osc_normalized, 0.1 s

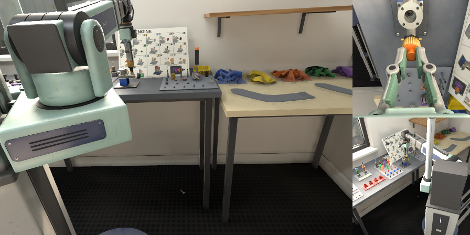R 326 504 998, 0 0 -100, 48 88 0, 15. Base. Camera 68 -543 1161, 39 81 -44, 89 -45 -5

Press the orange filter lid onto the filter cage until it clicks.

[0.002, 0.003, 0.036, 0.000, 0.000, 0.000, 1.00, 0.000, 0.000, 0.000]
